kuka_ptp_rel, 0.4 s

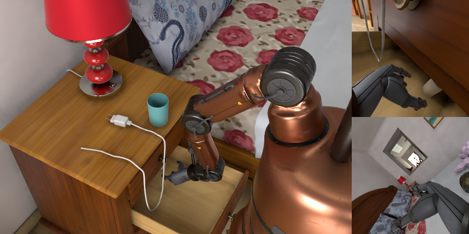R joints 10 37 3 121 -46 -67 95, 554 -63 706, 30 94 16, 95 -30 -4, 81, tips 13 -10 103, 18 89 104, 3 90 105, -11 90 102. L joints 93 110 11 66 4 -70 79, 70 533 61, 49 71 -51, 87 -37 33, 42, tips 13 -2 105, 13 -77 105, 5 -37 63, -8 -34 56. Torso joints 17. Camera -761 30 1350, 60 35 -72, 49 -87 -1

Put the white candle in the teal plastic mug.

L: PTP_REL {A1 -0.11, A2 2.31, A3 0.30, A4 -5.28, A5 -1.06, A6 0.94, A7 1.97}
L: GRIP(41.9)
